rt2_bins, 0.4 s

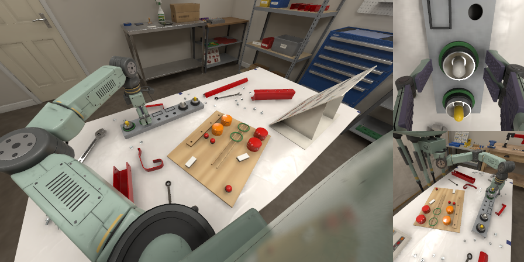R 796 -46 58, 0 0 -100, -100 -5 0, 72. Base. Head -29 48. Camera 226 -38 504, 59 -32 -74, -48 -88 0

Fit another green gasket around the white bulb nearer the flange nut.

0 102 98 158 128 128 131 101 128 128 128 128 128
